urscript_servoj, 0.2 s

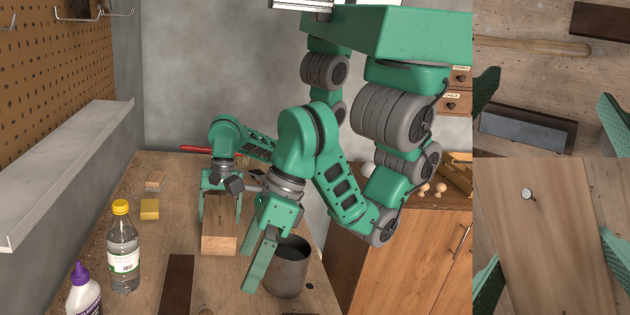R joints -37 -22 45 94 146 134 -97, 311 73 45, 0 31 -95, 100 0 0, 90. L joints 33 -47 61 124 105 165 -113, 268 411 196, 29 19 -94, -5 -98 -21, 104. Torso joints 321. Base. Camera 340 841 591, -7 -91 -42, -100 4 9
servoj([-0.6439, -0.3822, 0.7826, 1.6373, 2.5396, 2.3318, -1.6971]) # right
rq_move(35) # right
servoj([0.5775, -0.8179, 1.0720, 2.1631, 1.8271, 2.8802, -1.9751]) # left
rq_move(0) # left
set_torso([0.321])
set_base([0.000, 0.000, 0.0000])

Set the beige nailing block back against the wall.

servoj([-0.6440, -0.3827, 0.7802, 1.6382, 2.5422, 2.3280, -1.6939]) # right
rq_move(59) # right
set_base([0.000, 0.000, -0.0001])
